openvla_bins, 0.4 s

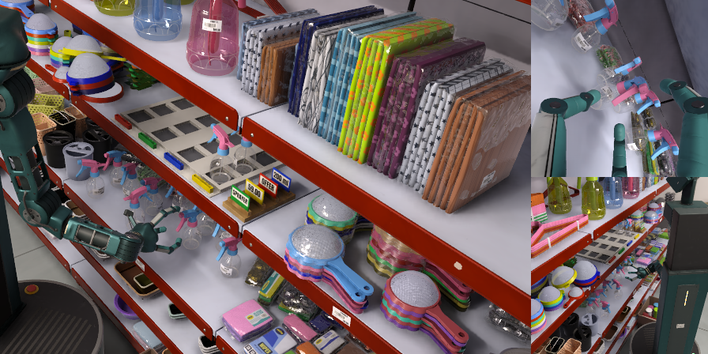R -298 166 1859, 61 -15 78, 78 -6 -62, 86, tips 0 -41 153, 63 37 152, -35 20 152. Base. Camera 1315, 12 -82 -56

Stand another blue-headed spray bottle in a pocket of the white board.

137 123 137 128 128 128 149 128 128 128 128 128 128 128 128 128 128 128 128
